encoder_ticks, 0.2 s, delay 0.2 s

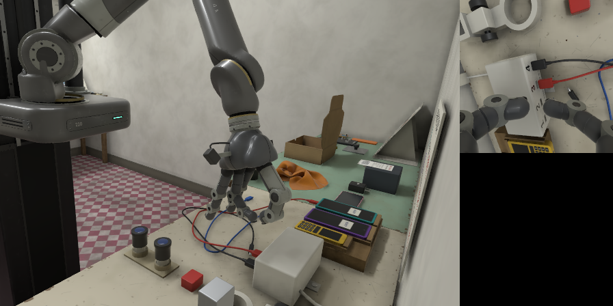R joints -42 43 -47 118 -116 -24 -11, 615 -22 863, 31 -17 -94, -83 44 -35, 15, tips 0 -20 158, 30 124 158, 0 18 160, -30 125 156. Torso joints 752. Camera 751 -535 1146, -36 89 -28, 92 39 7
1572,2537,1516,3389,730,1772,1928,15,0,-20,158,30,124,158,0,18,160,-30,125,156,752

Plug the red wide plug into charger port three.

1578,2515,1546,3410,647,1833,1695,15,0,-20,158,30,126,156,0,18,160,-30,125,156,752
